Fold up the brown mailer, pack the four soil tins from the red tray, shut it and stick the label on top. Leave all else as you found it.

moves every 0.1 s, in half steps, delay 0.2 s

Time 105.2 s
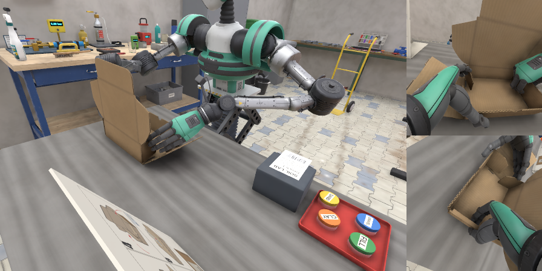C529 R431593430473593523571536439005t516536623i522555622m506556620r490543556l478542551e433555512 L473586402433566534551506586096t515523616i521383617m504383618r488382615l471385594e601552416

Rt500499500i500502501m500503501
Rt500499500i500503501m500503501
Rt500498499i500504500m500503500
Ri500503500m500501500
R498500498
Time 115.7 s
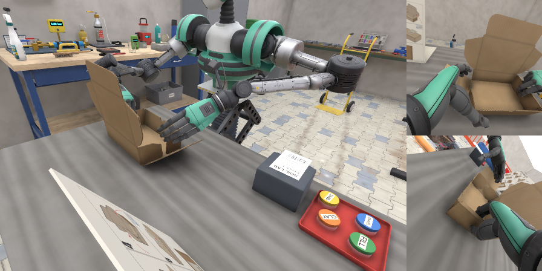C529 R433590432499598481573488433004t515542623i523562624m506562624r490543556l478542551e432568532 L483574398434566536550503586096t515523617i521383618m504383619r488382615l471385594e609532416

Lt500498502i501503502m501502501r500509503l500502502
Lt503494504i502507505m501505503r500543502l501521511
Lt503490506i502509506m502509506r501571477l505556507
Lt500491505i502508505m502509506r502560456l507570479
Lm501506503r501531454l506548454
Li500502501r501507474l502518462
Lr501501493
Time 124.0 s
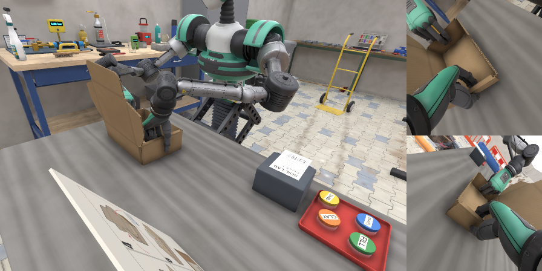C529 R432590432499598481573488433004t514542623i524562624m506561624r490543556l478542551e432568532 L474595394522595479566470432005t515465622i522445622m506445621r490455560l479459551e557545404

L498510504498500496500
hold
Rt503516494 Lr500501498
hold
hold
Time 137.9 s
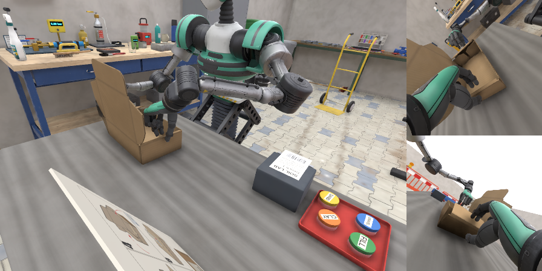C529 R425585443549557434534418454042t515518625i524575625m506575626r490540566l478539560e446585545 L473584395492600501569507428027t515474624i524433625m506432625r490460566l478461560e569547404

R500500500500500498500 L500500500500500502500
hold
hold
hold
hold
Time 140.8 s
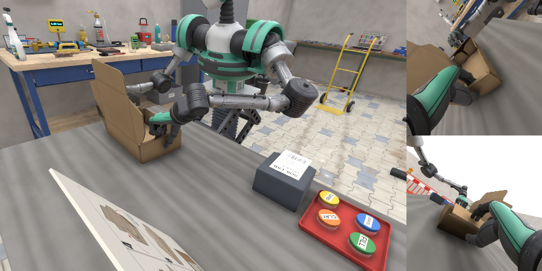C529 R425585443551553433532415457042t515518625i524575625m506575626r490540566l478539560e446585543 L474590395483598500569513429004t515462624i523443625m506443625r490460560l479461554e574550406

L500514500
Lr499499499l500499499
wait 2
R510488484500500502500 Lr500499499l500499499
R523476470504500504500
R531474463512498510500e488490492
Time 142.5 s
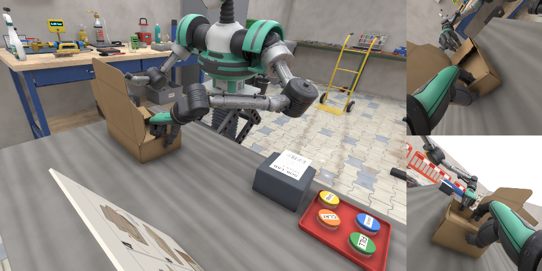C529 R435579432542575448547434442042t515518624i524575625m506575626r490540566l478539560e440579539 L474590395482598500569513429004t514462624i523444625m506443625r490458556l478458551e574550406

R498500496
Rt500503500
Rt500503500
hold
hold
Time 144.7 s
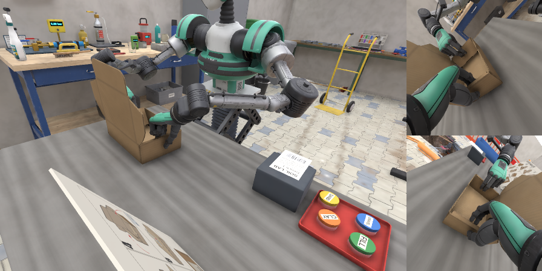C529 R435587432501600499570499428021t515527623i524564624m506563624r490541562l479540556e430564526 L474590395482598500569513429004t514462624i523443625m506443625r490458556l478458551e574550406

R504544494516500514500t500507499r500500497l500501498
R502534496508500506500t500504499i500501500m500500501l500501498
Rt500503499m500502501r499501499
Rt500502500i501502501l501500500
Rt500501500i501502501m500502501r500500502l501499502
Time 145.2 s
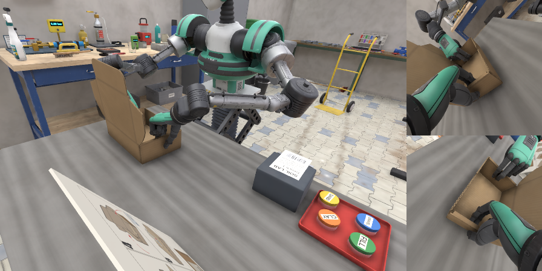C529 R435594432485598516568521430019t515528624i523562624m506561624r490542558l478541553e432560519 L474590395482598500569513429004t514462624i523443625m506443625r490458556l478458551e574550406

Rt501501500r500499503
Rt501501500i500501500r500499503l500499503
Rt501501500r500499503
Rt500502500l500500502
R500502500t501513497i499495499m500495498
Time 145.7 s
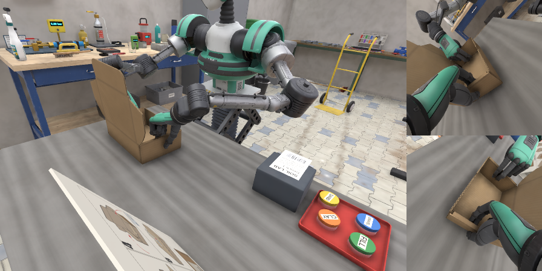C529 R436594431486598515568521430023t515526624i524564625m506563625r490541561l478540555e432560519 L474590395482598500569513429004t514462624i523443625m506443625r490458556l478458551e574550406

R498504502t502525492i498489497m499490496r500501499l501500499
R498506502t503525491m499490495r500501498l501500498
R500504500t503525491i499491497m500491497r500500497
R502504500t503525490i500494498r500500498l500501498
Rt503525490i500495498m500495499r500500498
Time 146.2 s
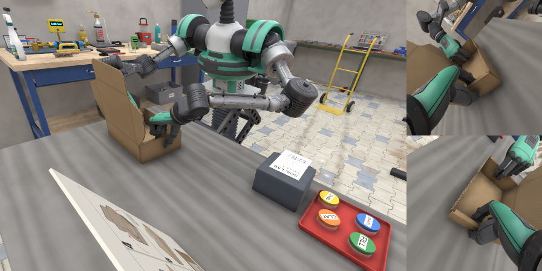C529 R435595432485598516568521430008t515532623i522555623m505554621r490542562l479540555e432560520 L474590395482598500569513429004t514462624i523444625m506443625r490458556l478458551e574550406

Rt504527490l500501498
Ri499495499m499495498r500500498
R500502498500500500500t504528488i499495498m500494497
R500500498504500504500t504529488i499494498
R500500498508500508500t504530487i499493497m500493496r500500498l500500499
R502504496510500510500m499491495r500500498
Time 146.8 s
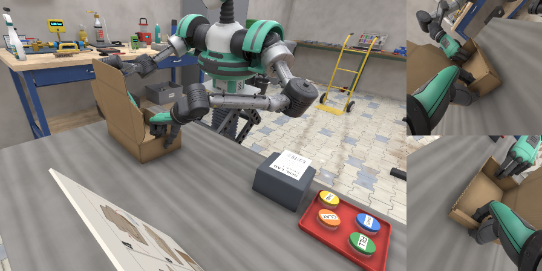C529 R435595433484597517568523431004t515533623i522553623m506553622r490544561l478541553e431560519 L474590395482598500569513429004t514462624i523443625m506443625r490458556l478458551e574550406

R504506496512500512500t504530486i499491495m498489494r500500498
R504508496514500514500t504531485i498490495r500500498
R502508496512500510500
Rt505533484m501487494r500500498
R500506496504502504500t506534483i499489495m501487493l500501499
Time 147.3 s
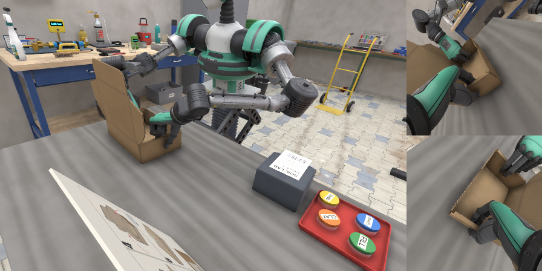C529 R435595433475594525566535434005t515534623i522553622m504555622r490544558l478541552e432557515 L474590395482598500569513429004t514462624i523444625m506443625r490458556l478458551e574550406

hold
hold
hold
Rt503523491i499493497m504489494
Rt501506498i500498499m501498499
Rt499499500i500501500m499501500
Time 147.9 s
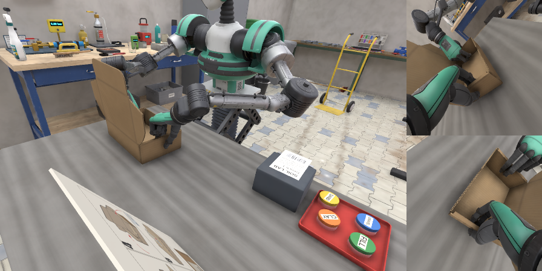C529 R435595433476594526566535434005t515534623i522553622m501555622r490543556l478542551e433557515 L474590395482598500569513429004t514462624i523444625m506443625r490458556l478458551e574550406

Rt499499500i500501500m498502500
Rt500499500i500502501m499503501
R500502498502500502500t500499500i500503501m499503501
R500502498t500498500i500505501m500504501r500499501l500499501
Rt500498500i500505501
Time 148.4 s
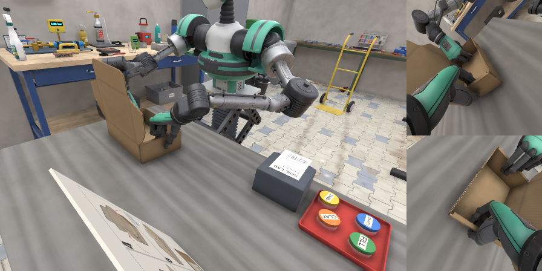C529 R435595433474593527565537434011t515530623i522555622m501557622r490543556l478542551e433557514 L474590395482598500569513429004t514462624i523444625m506443625r490458556l478458551e574550406

Ri500504500m500502500
hold
R500498498500500500500
R500484498496500496500i501505501r500499503l501499503
R500470500492500492500t500503501i501505502m505503502r500498508l501498507
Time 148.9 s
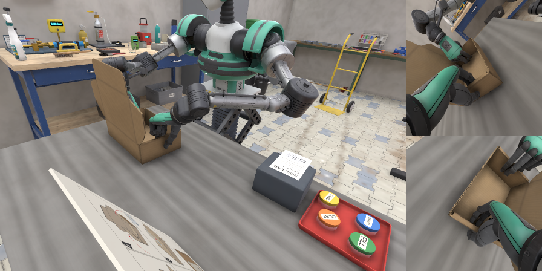C529 R435595432474593527565538434019t515527623i522561623m501561623r490543557l478541552e433557514 L474590395482598500569513429004t514462624i523443625m506443625r490458556l478458551e574550406

R498464502492500492500t501508499i500501501m505501501r500498505l501499505
R498470502490500490500t501506499i500499500r500500501l501500501
R496482504482500486500t500506499i500497500m501496499r500500497l501501498
R496494506474500483500t500505499i500497500 Lt503480492m499509496r500499499
R494500508472500481500t500502500i500498500m500498500r500500497l500500498
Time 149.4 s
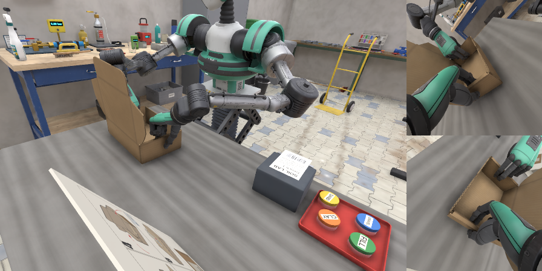C529 R435589432479596521567529432019t515530623i523565625m505564625r490541563l479539557e431557516 L474590395482598500569513429004t514462624i523444625m506443625r490458556l478458551e574550406

R494500506474500483500l500500498
R494500504484500490500t501500500r500501499
Ri501500500l500501500
Rt501499500r500500502l500500502
Rt499499500m501499500
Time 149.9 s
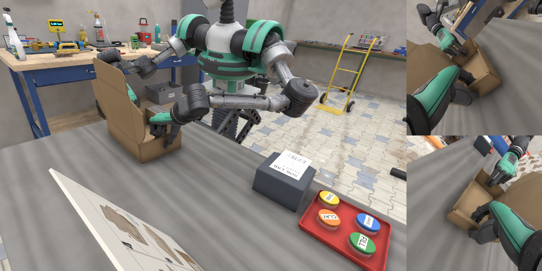C529 R435588433492600500569506428017t515531624i523564625m506563625r490541559l479540554e430563526 L474590395482598500569513429004t514462624i523444625m505443625r490457556l478458551e574550406

Rr500499503l501499502
Ri499500500l501499502
Rr500500502
R498504500
Rl500500501
Rr500500501
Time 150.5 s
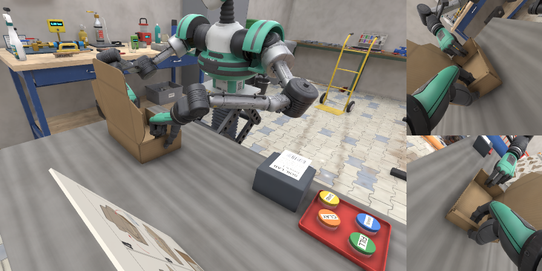C529 R435588433493600500569505428019t515530624i523564625m507564625r490541563l479539557e430563526 L474590395482598500569513429004t514462624i523444625m505443625r490457556l478458551e574550406

Rt500496501i500503500m500504500r500500502l500500502
Rt500499501i501502501m499500500
R498504502496500498500t500503501
R498506502488500496500t500505500m500499500
R498508504484500494500t500506500
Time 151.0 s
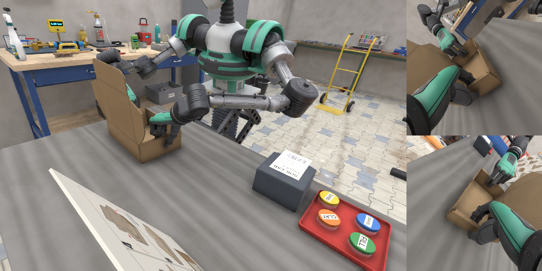C529 R435588433493600500569505428023t515529624i524567626m506565626r490541565l479539559e430563527 L474590395482598500569513429004t514462624i523444625m505443625r490457556l478458551e574550406

R496508504482500494500t500506500e499516532
R498506502486500496500t501510497i499492498m500494498
R498504500t503524490i498484495m499486494r500500497l500500498 Li499510496m500509497
Rt505535481i497479492m499480491l501500497
Rt505534481m499485493r500500497
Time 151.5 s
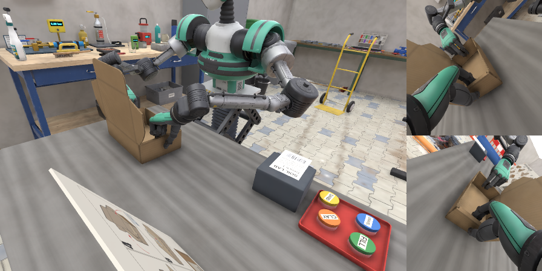C529 R434589434497599487569493428013t515536624i524563625m506563625r490541565l479539559e430567533 L474590395482598500569513429004t514462624i523444625m505443625r490457556l478458551e574550406

Rt505534481r500500497l501501497
Ri497487495
Rm500487494r500500497l500500498
Rl500500498
Rr499501497l500500498
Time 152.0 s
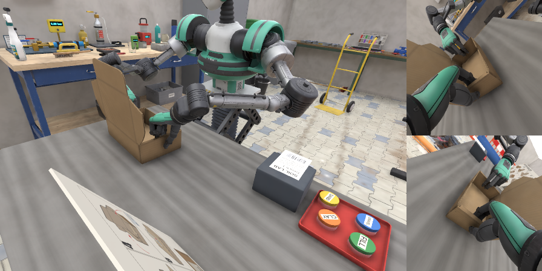C529 R434590434497599487569493428003t515539623i523558624m505558623r490541560l479540555e430567533 L474590395482598500569513429004t514462624i524444625m505443625r490457556l478458551e574550406

hold
Rt504532482m499488494r500501498l500501498
Rt503525488i499491497m500491497r500501498
Rt502518492i500495498m500495498
R504506496t501513495i500497499m500497499r500501499l500501499
R504516496t501510497i500499500m500499500
R504522498t500508497i500500501m500500501
R504530498t500506498i500501500
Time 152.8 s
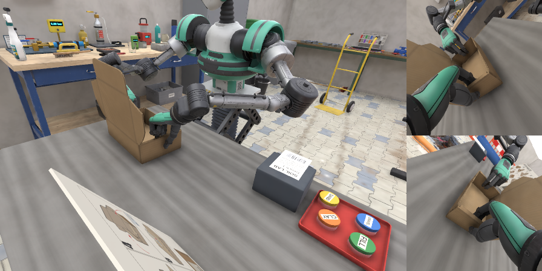C529 R434590434497599487569493428004t515538623i523558624m506558623r490543556l478541551e430567534 L474590395482598500569513429004t514462624i524444625m505443625r490457556l478458551e574550406

R504536500t501505499m500501500
R504542502t502505499i500499499m500500499
R504542502t502505499l500500501 L500514500
Ri500500501m500501500r500499502
Ri500501501
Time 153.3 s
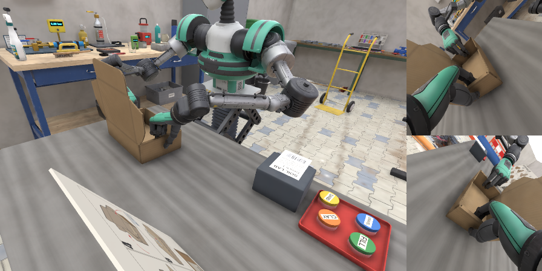C529 R434591434496599485569492428008t515535624i523558624m506559624r490543554l478542550e431568534 L474590395482598500569513429004t514462624i524444625m505443625r490457556l478458551e574550406

R502538504t501506498i500501500r500499503l501500501
Rt501505499l501499501
Rr500499504l501499501
Rl501500501
Rl500500501 Lt502486495i498507497m500507497
Rt501501499i500503501m500503501l500500502 Lt501496499i500502499m500502499
Rt500494500i500507501m500507501r499499506l501498505 Lt500501500i500499500m500499500
Rt500490500i500509501m500508501r500498510l500499504 Lt500501500i500499500m500499500
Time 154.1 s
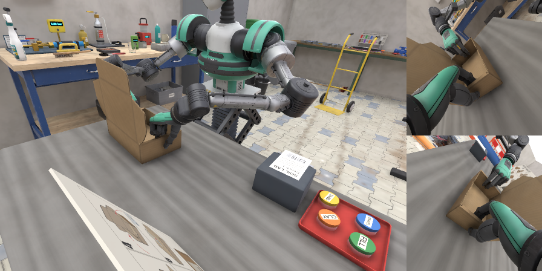C529 R434591434495599484569492428009t515535624i523559624m506560624r490543554l478541552e431568535 L474590395482598500569513429004t514463624i524444625m506443625r490457556l478458551e574550406

Rt500491500r500498509 Lt500502500i500498500m500498500
Rr500498509l500500502 Lt501502500i500498500m500498500
Rt500498500m500501500r500499510 Lt501506500i500494500m500494500r500501502l500501501
Rr500499511l501500502 Lt501511500i500488500m500489500r500502504l500502504
Rr500500511 Lt501515500i500484500m500485500r500502507l501503504
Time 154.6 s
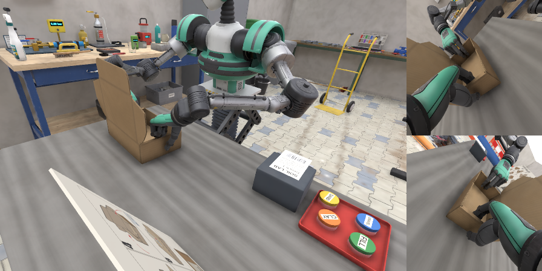C529 R435591434495599484569492428028t515525624i523569626m506568625r490541557l478540557e431569535 L475592395483598500569512429010t514465624i524441625m506440626r490457556l478458551e574550406

Rr500500512l501500501 Lt500517500i500483500m500484500l501501505
R500540502510500496500r500500512 Lt500515500i500486500m501486500
Rr499501512 Lr500500503l500500503
Rr499501513 Lr500500503
Rr499502513 Lr500500503l500500502
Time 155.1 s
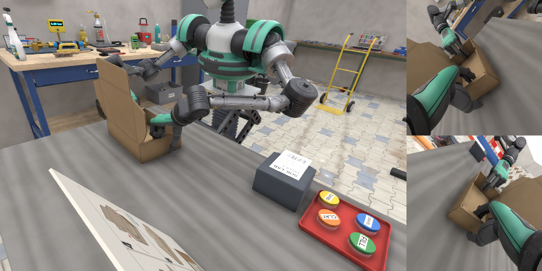C529 R435591434495598483569491428029t515524624i523569626m506569625r491539561l479539559e431569535 L475592396482598500569512429052t515486624i524419625m506419626r490460563l479460557e574550406

Rr500503513 Lr500500503
Rr500504513
Rr499504513
R502544498r499505513
R502542498r499505513
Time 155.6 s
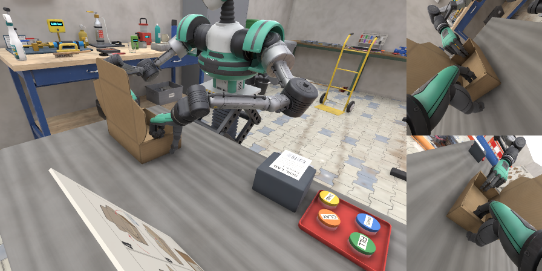C529 R434591435495598482569491428029t515524624i523569626m506569625r491538563l479539559e431569536 L475591396482598500569512429060t515491624i524415625m507416626r490460566l478460559e574550406

R502530496r499506514 L496502496
R502518496r498506514 L496496496
R502506494 L498494496r499500501
R502494496r499505510 L498486496502502498500r500500499
R500474498516500496500r500502506 L498468498504502492500
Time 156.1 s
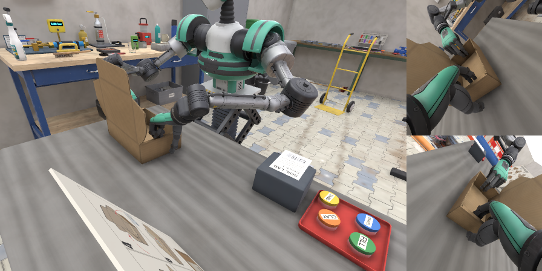C529 R434590435496599484569491428029t515524624i523569626m506569625r490540568l479539559e430568536 L475591396483598500569512429060t515491624i524415625m507416626r490460567l478460559e574550406

R500454498520500494500r500500501 L496448498506502486500
R498438496520498494500r501496498 L494438498508502482500
R500444498518498496500r501497491 L496444498508502482500
R500466498r501498491 L498468500504502488500
R500488500504500498500r500499493 L500490500
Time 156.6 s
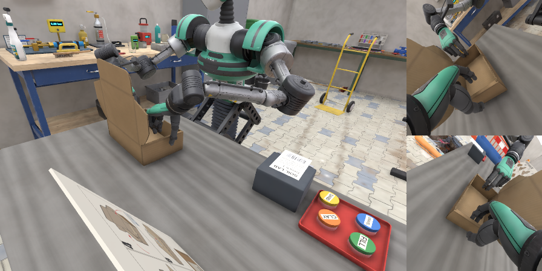C529 R434582434499600496569498428029t515524624i523569626m506569625r489543576l479539559e428562528 L474581395491599505569510428060t515491624i524415625m507416626r490460566l478460559e569547404

Rr500500498
R500500500r500500499
Rr500500499
hold
L500502502
hold
L500502500
hold
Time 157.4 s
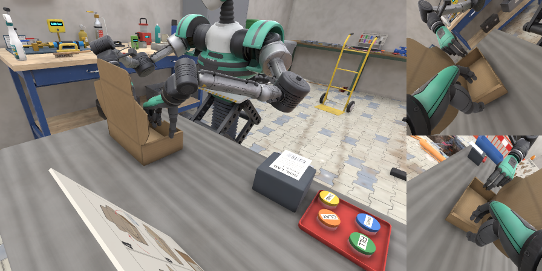C529 R434577434500600500569500428029t515524624i523569626m506569625r490540566l479539559e428559525 L474577395496600506569507428060t515491624i524415625m507416626r490460566l478460559e565545404

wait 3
R498500504498502500500 L502496500500498500500
R491496524490514494500 L514476488500494500500
R481492546482524488500 L533456473498486498500
R477490560476530484500 L563462451496476496500e560472497
R477488560474532483500 L591484434494466496500e588472504
R479490560476532484500 L608500422494460496500e600474512
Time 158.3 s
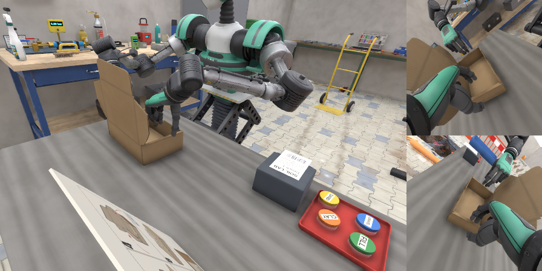C529 R433576438504600494563493422029t515524624i523569626m506569625r490540566l479539559e427563533 L477573392496600506572507431060t515491624i524415625m507416626r490460566l478460559e568543403

R481490554478530486500 L612502420494460496500e596474520
R487494534486518490500 L612502424494462496500e588470524
R494498514 L612502424494462496500e581466528
L612504424496464498500
L612502422496464498500
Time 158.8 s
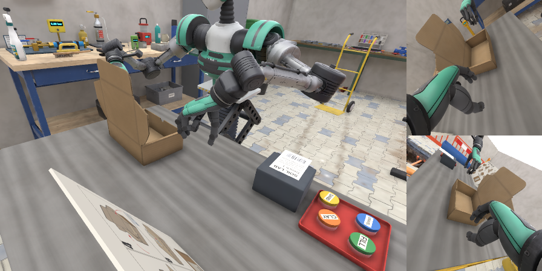C529 R428573451512595472539469413029t515524624i523569626m506569625r490540566l479539559e430570557 L503571373499600500591501458060t515491624i524415625m507416626r490460566l478460559e592536407

L612500422496464498500
L612502422498466498500
R500500500 L612504424498468500500
L610508422498468500500
L612514426500468500500
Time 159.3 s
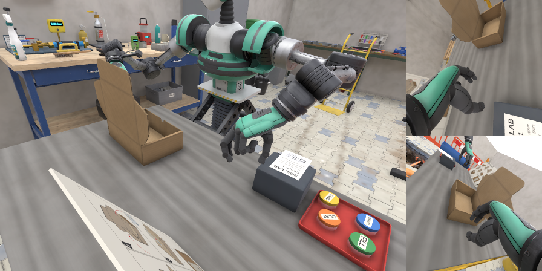C529 R428574451513595472539469413029t515524624i523569626m506569625r490540566l479539559e430571557 L532572353501600497599498489060t515491624i524415625m507416626r490460566l478460559e606528414

L613522432502468500500
L617534444504468500500
L613548460504470500500
L600558484504474500500
L580558504504480500500
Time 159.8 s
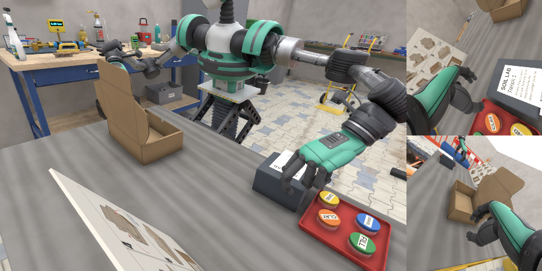C529 R428574451513595472539469413029t515524624i523569626m506569625r490540566l479539559e430571557 L561577335501600499598499518060t515491624i524415625m507416626r490460566l478460559e610526416

L548536509502488500500
hold
L500500502
hold
L500504500t500497500i500503500m500503500
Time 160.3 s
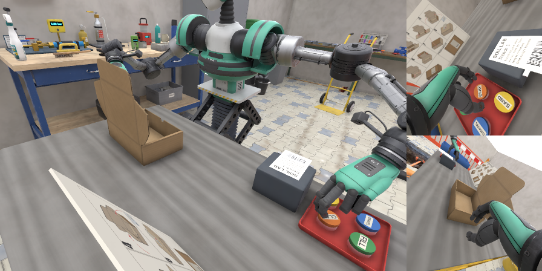C529 R428574451513595472539469413029t515524624i523569626m506569625r490540566l479539559e430571557 L578587334500600501594499533060t515491624i524415625m507416626r490460566l478460559e613523419

L500524502t500491500i500509500m500509500
L498544504t500496501i500505501m500506500
L498546504t500495500i499502500m500502499r500500499
L500534500t500499500i500502500m500503500r499500500
L500518500t500496500i500506500m500501500r499500500
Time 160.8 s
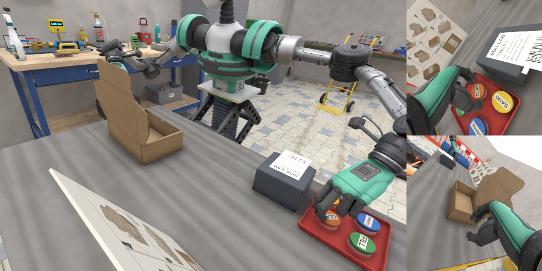C529 R428574451513595472539469413029t515524624i523569626m506569625r490540566l479539559e430571557 L578592334501600502594499533048t515485625i524422625m507422626r490460566l478460559e613524418

L500506500t500496500i500505500m500499500r500500501
Lt500495500i500504500m500498500
Lm500503500r501500500
Lt501493498i499504499m500507499r500500497l501500498
Lt501488497i499506498m500508498
